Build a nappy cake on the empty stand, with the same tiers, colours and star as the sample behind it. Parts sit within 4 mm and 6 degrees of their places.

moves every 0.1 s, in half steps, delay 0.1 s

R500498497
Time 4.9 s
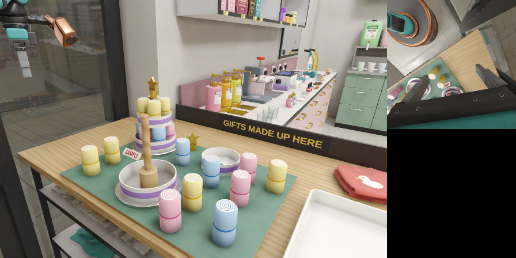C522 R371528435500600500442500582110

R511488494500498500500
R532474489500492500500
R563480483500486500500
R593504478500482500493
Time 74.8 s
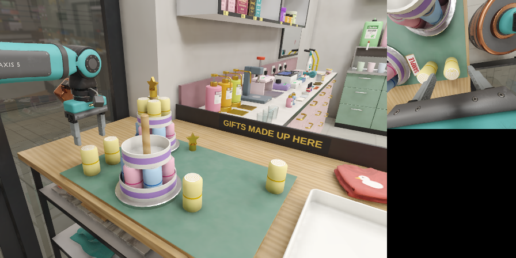C522 R419576418498600501450500413076

R478512515499498496500
hold
R497500500500500500500
R500498497
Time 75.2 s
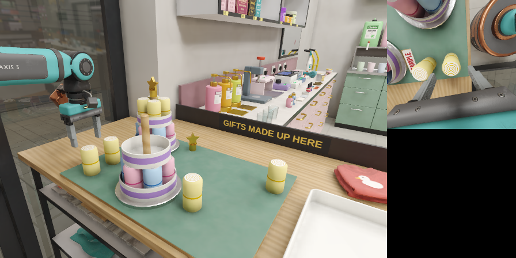C522 R417578420501600500451500413076

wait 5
R500496497
hold
hold
R500498497
hold
R500502497
R500516497
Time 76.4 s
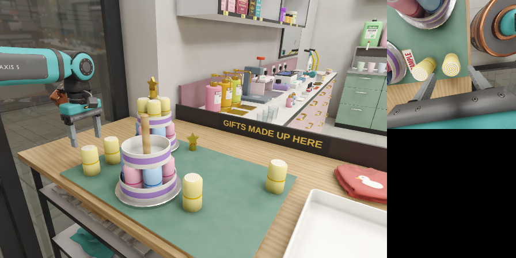C522 R417578420500600500451500413076

R500534497
R500546497
R500546497501500501500
R500538497
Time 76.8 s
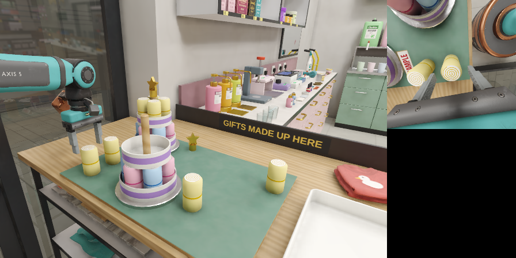C522 R417585420500600500451500413076

R500528497
R499514499
hold
hold
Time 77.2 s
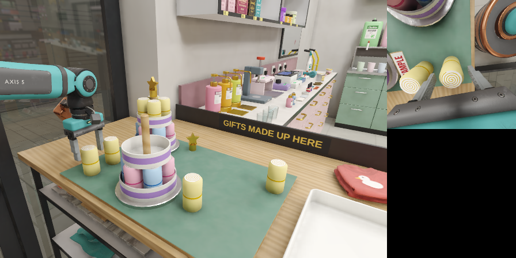C522 R417589420500600501451501413076

R500498497500500500471
hold
hold
hold
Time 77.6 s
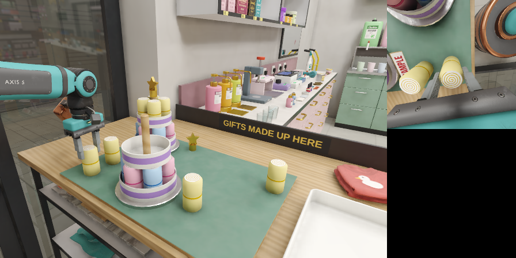C522 R417589420500600501451501413050

R500492497
R500466497
R501434496
R513402490
R529384481
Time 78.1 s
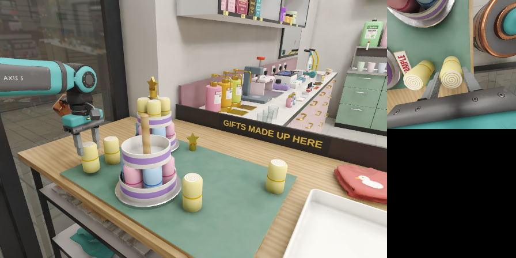C522 R417582419500600501451501413050

R550384471
R569392463
R581404456
R590410453
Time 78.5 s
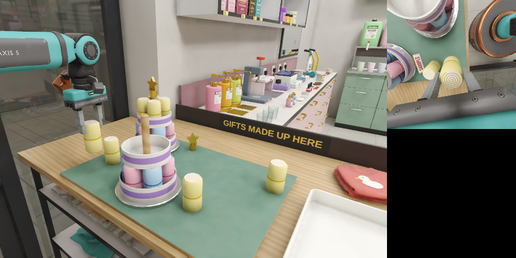C522 R427562414499600501451501413050

R594416449
R594418449
R594422449
R588424452
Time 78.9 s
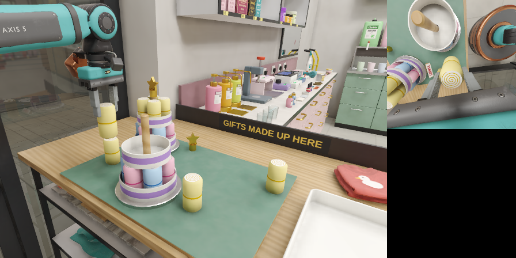C522 R444546406499600501451501413050

R576436459
R557450469
R535470481
R515484490
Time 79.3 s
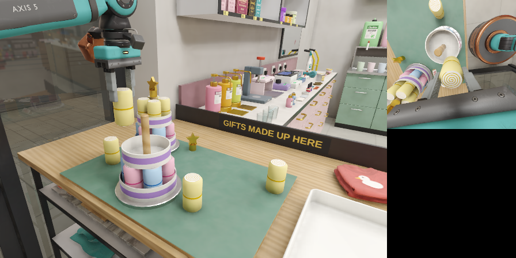C522 R457535399499600501451501413050

hold
R500498497
hold
hold
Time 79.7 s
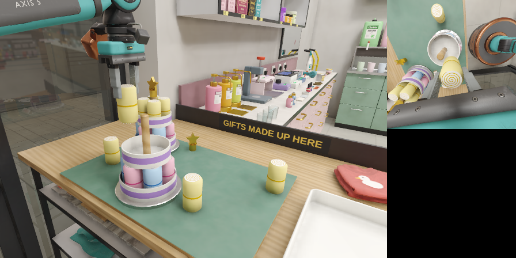C522 R458535398500600501451501413050

hold
hold
hold
R497498497
R496498499
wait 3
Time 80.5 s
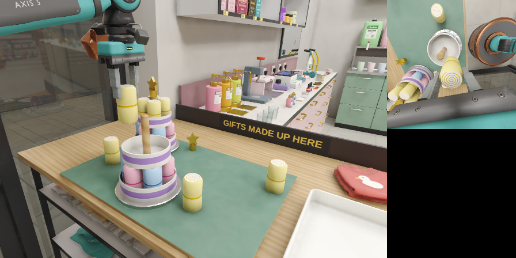C522 R458535398500600501451501413050

R504518499
R507538501499502499500
R506560500
R501568499
R499572496
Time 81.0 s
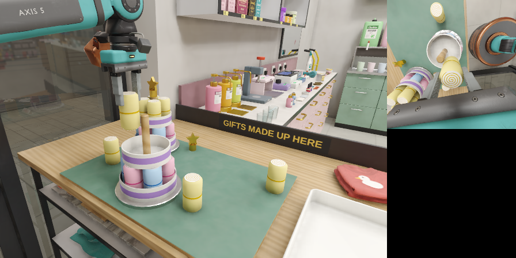C522 R459541399500600500450500413050

R497572497500498500500
R499566499
R499558499
R499544499
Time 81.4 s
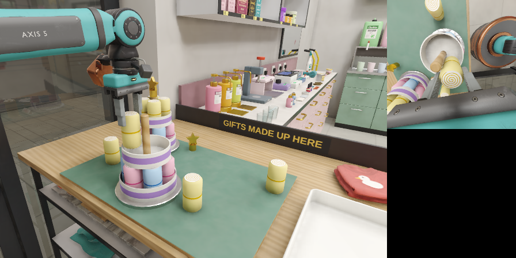C522 R459556399500600500451500413050

R499530499
R499514499
hold
hold
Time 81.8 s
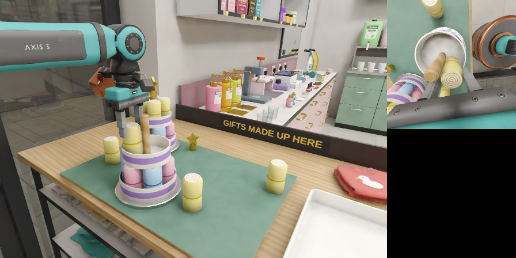C522 R459562399500600500451500413050

hold
R500498497500500500510
R500498497500500500507
hold
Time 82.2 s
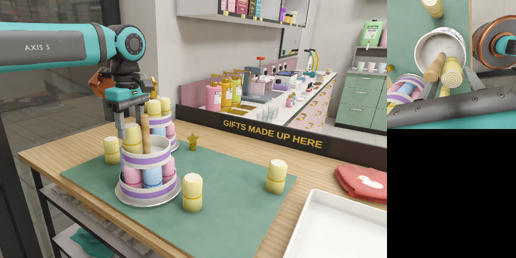C522 R459562399500600500451500413057

R499498499
R499482499
R499452499
R492424506501504499500
R481414520501512499500
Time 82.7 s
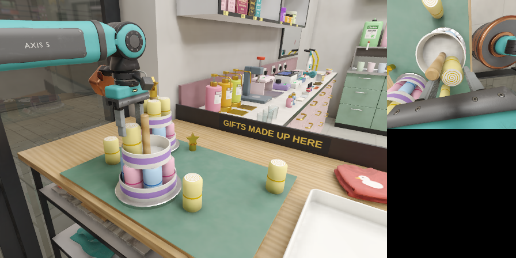C522 R459557399500600500451500413057

R464446543500522500503
R449502565500534500500
R438550579500540500508
R432570582501544501500
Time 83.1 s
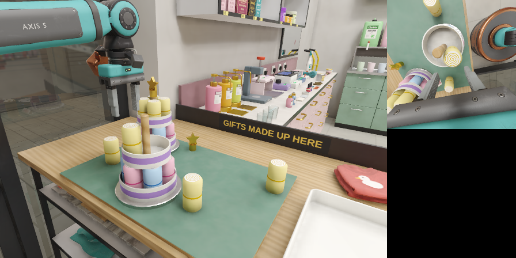C522 R452550408501600500438500422068

R432572582501546501508
R434574581501546501500
R434574581501544501500
R434572581503542500500
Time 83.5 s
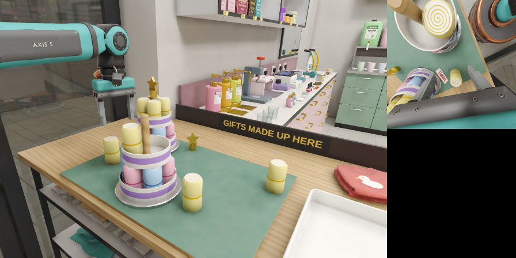C522 R440564423500600499418500443076

R439566572503538500500
R449554559501530499500
R464536540501518501500
R481518523501510501500
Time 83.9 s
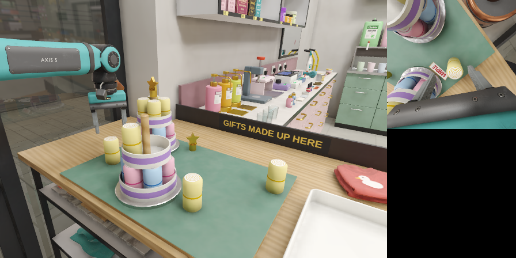C522 R431575435500600500408500462076

R493506507
hold
hold
hold
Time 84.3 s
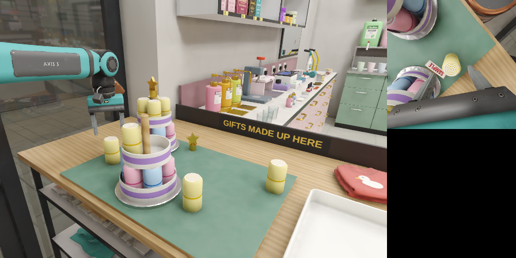C522 R428578438500600500406500466076

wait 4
R499514496
R500532494500498500500
R501546496
R500546497
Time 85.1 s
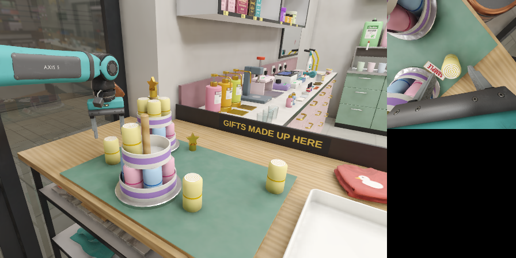C522 R429583438500600500406500465076

R499538499
R499528499
R500514497
hold
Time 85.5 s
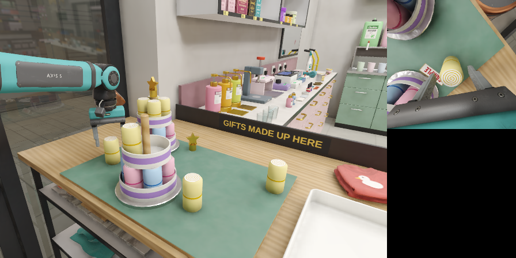C522 R428589438500600500406500465076

hold
R500496497501500499471
hold
hold
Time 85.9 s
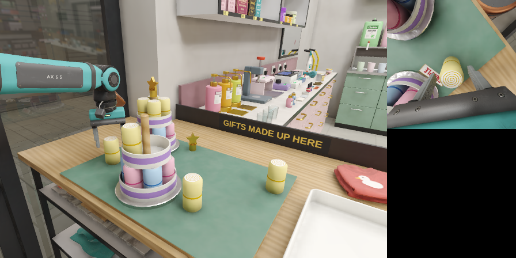C522 R429589438500600500406500465053

hold
R499492499
R500466497
R500434497
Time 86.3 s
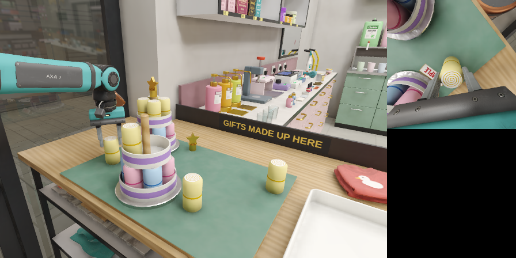C522 R429588438500600500406500465050

R501398496
R504378493
R514372480
R528376466
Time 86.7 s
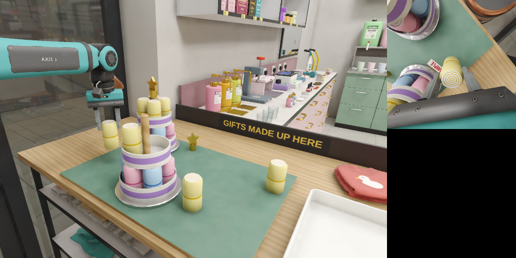C522 R430567437500600501406501465050

R544386445
R557398432
R564410422
R568418418
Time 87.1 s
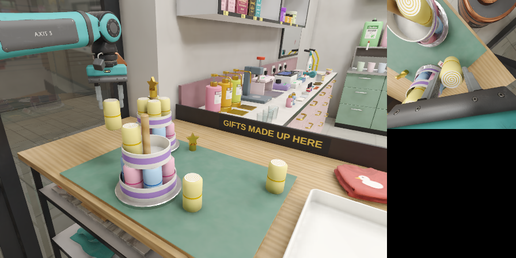C522 R437550428500600501406500465050

R572420417
R573422415
R572422414
R572424414
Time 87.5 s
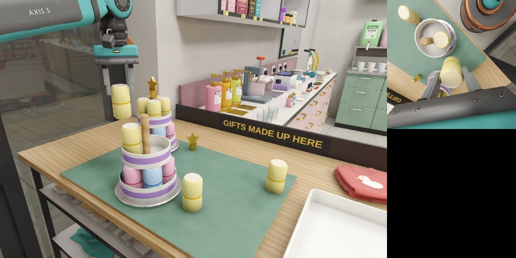C522 R452534411500600501406500465050

R572424414
R573436415
R569472419
R561516428
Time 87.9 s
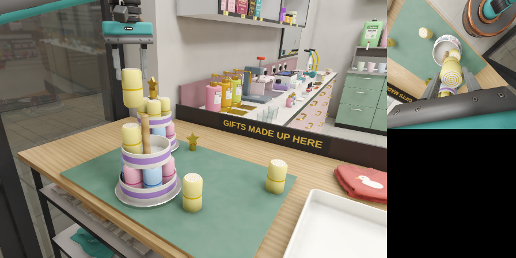C522 R464523397500600501406500465050

R539552451
R518564476
R503552494
R499530499
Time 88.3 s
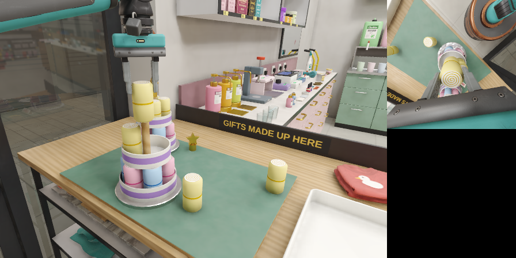C522 R471532389500600500406500465050

R497510500500500500500
hold
R499498499
hold
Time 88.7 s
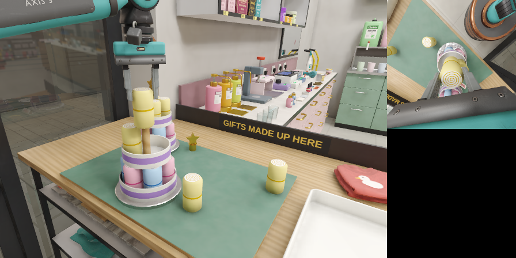C522 R471534390500600500406500465050

hold
R497518500
R497540503
R497560503
R499568501
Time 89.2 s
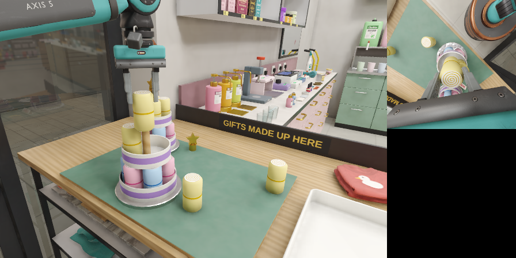C522 R470539390500600500406500465050

R497574500
R499574499
R497566497
R497556497
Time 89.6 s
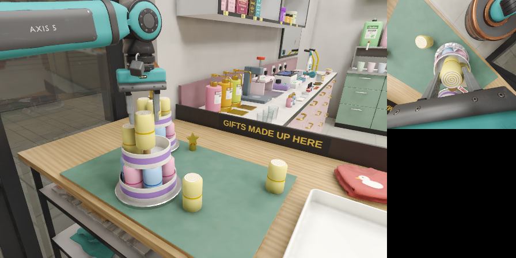C522 R470553390500600500406500465050

R499542499
R499530499
R499516499
hold
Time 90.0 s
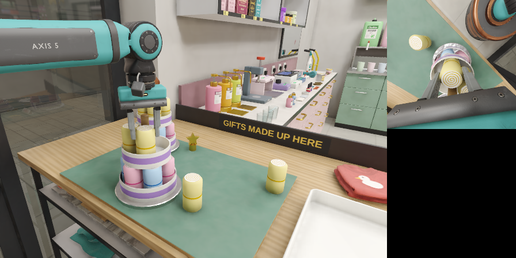C522 R470561390500600500406500465050

hold
hold
R499498499501500501510
R499498499501500501507
hold
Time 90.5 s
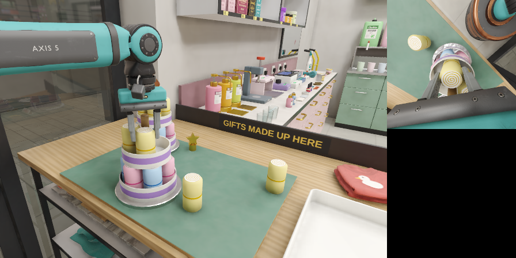C522 R470561390500600500406500465051

hold
R499482499
R499452499
R514422500500506500500
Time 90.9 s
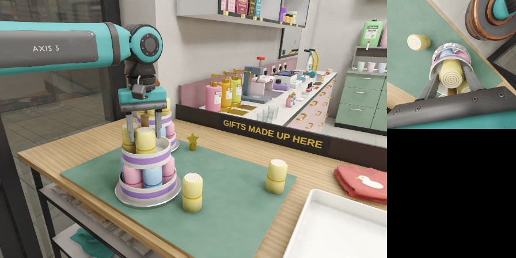C522 R470560390500600501406500465057

R540408502500518500500
R572430506500528500503
R602472509500534500500
R618512510499536499504
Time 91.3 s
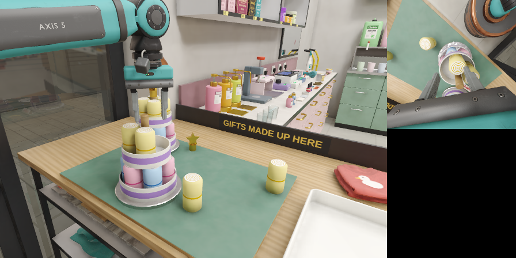C522 R479546391500600501403500476060

R625536512499538499500
R623546510499540499505
R622550512500542500500
R622550512500542500504
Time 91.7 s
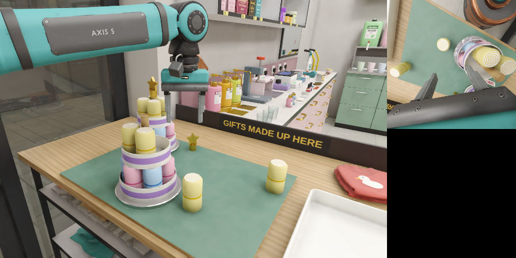C522 R502552393500600500400500501069

R622548512499542499500
R620548510499542499503
R620548510500542497500
R620550510500540497500
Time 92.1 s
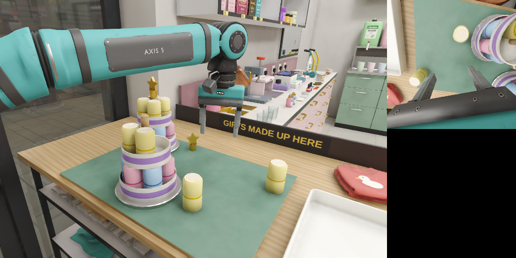C522 R525562396499600500404499528076

R622548512500538497500
R620548513500538500500
R618546513500536500500
R605542509500530500500
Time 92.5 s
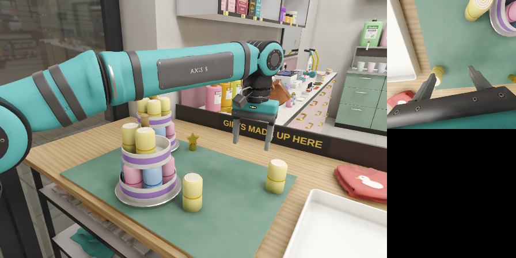C522 R547571398499600500414499552076

R586534508500522497500
R559524505500516497500
R534512502
hold
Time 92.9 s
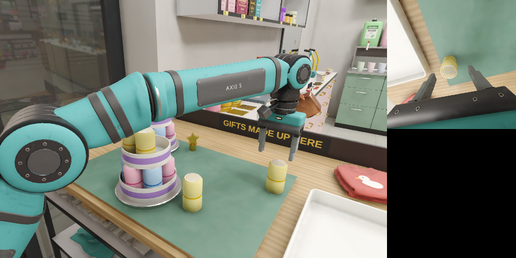C522 R563578400500600500423500563076

R501498501
R499498501500500500500
R499498501
hold
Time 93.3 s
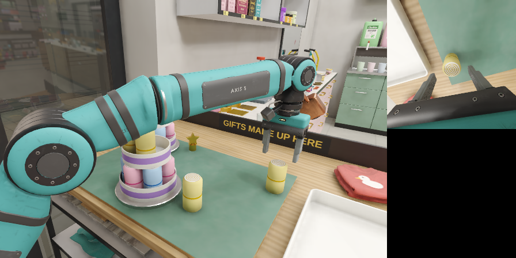C522 R564578400500600500423500564076

hold
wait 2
R496498501
hold
R496496501
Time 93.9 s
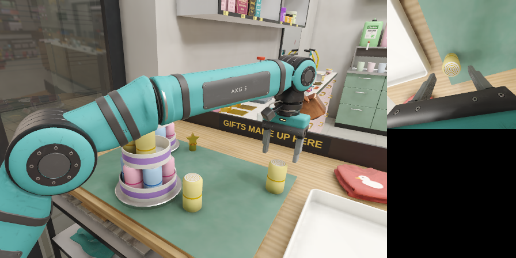C522 R564578400500600500423500564076

hold
hold
hold
R497516497
R497534497
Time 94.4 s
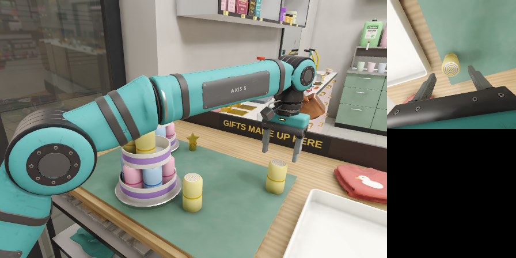C522 R564578400500600500423500564076

R497546497
R497544500
R497536500
R497526500
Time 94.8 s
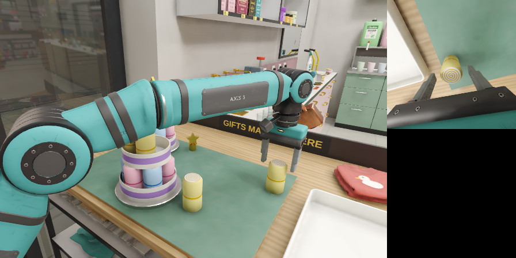C522 R564587400500600500423500564076

R497514500
hold
hold
R499496499500500500471
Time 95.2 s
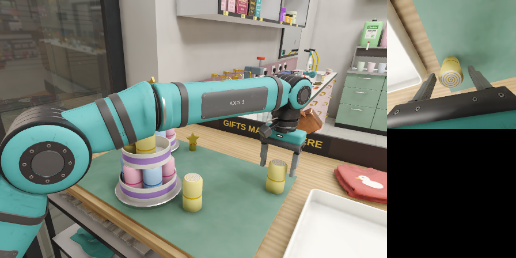C522 R564589400500600500423500564076

hold
hold
R497498500
R497492500
R497468500500500500496
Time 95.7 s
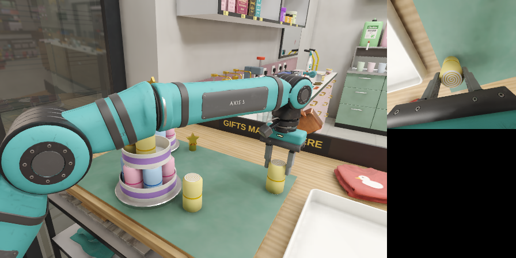C522 R564589400500600500423500564050

R492440500
R469416501
R439410500
R411416500
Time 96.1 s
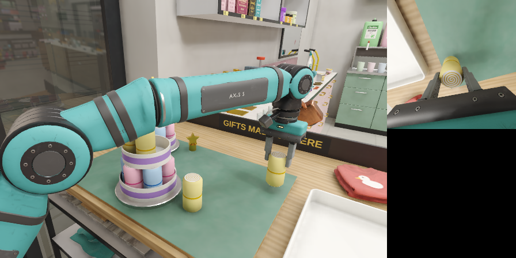C522 R561579400500600500423500564050

R395428502
R387438502
R385442504
R385442501
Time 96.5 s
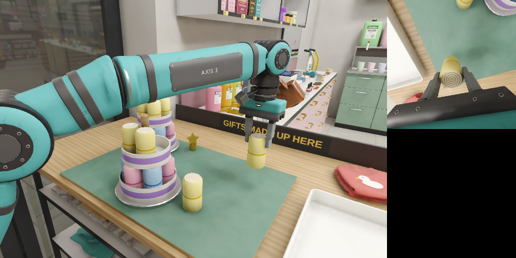C522 R545567400500600500423500564050

R387442502
R385440501
R385440501
R385440501
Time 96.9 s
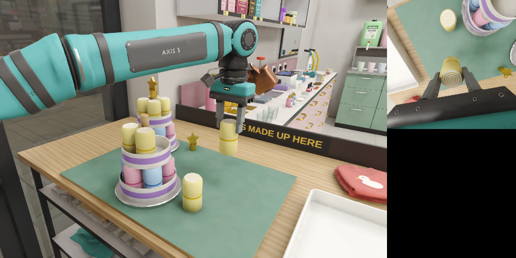C522 R521556401500600500423500564050

R385440501
R387440502
R387442502500502500500
R390444502
